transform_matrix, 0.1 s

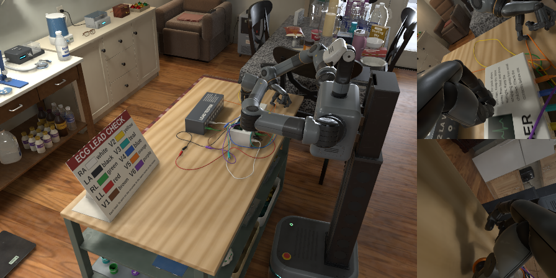R 324 -489 15, 1 48 -88, -94 31 15, 32, tips 17 12 109, 27 76 109, 6 44 75, -13 40 67. L 472 -264 126, -1 0 -100, -28 96 1, 0, tips 16 -41 122, 24 -52 125, 6 -51 125, -13 -51 121. Base. Camera 177 1485 1129, 24 -79 -57, -96 -28 0
right matrix: -0.342 -0.940 0.014 0.324 -0.823 0.307 0.477 -0.489 -0.453 0.151 -0.879 0.015; gripper: 0.032; thumb: 0.017 0.012 0.109; index: 0.027 0.076 0.109; middle: 0.006 0.044 0.075; ring: -0.013 0.040 0.067
left matrix: -0.961 -0.276 -0.008 0.472 -0.276 0.961 0.003 -0.264 0.007 0.005 -1.000 0.126; gripper: 0.000; thumb: 0.016 -0.041 0.122; index: 0.024 -0.052 0.125; middle: 0.006 -0.051 0.125; ring: -0.013 -0.051 0.121
base: 0.000 0.000 0.000

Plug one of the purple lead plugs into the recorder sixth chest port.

right matrix: -0.343 -0.939 0.015 0.326 -0.823 0.308 0.477 -0.490 -0.453 0.151 -0.879 0.015; gripper: 0.030; thumb: 0.018 0.011 0.106; index: 0.026 0.076 0.109; ring: -0.013 0.040 0.066
left matrix: -0.961 -0.276 -0.008 0.472 -0.276 0.961 0.003 -0.264 0.007 0.006 -1.000 0.126; thumb: 0.016 -0.043 0.121; index: 0.024 -0.050 0.125; middle: 0.006 -0.050 0.124
